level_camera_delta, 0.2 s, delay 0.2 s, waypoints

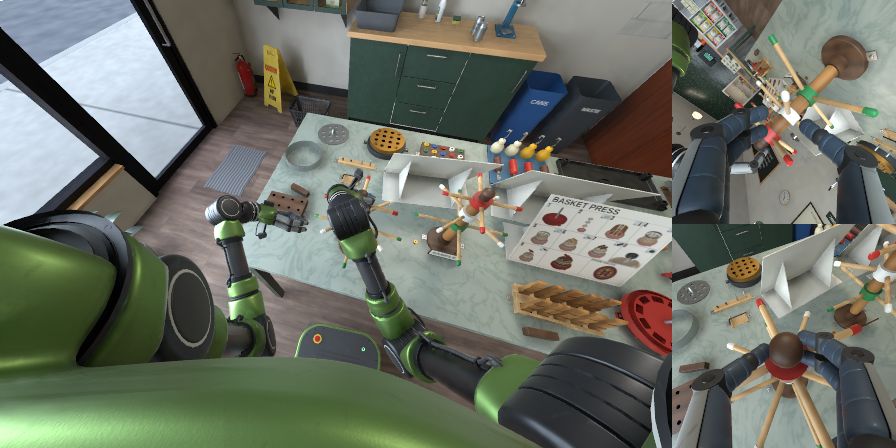R 77 553 422, 48 66 59, 78 -2 -62, 27, tips 0 -22 144, 12 23 147, -12 22 146. L -111 639 375, 93 35 -8, -17 63 75, 34, tips 0 26 145, 12 -25 147, -12 -25 147. Base. Camera 898, 0 87 50, 100 0 0

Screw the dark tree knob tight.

R500499500500500500504t500497500i500502500m500502500 L501500499500501499501t500500500i500500500m500500500 B500500500
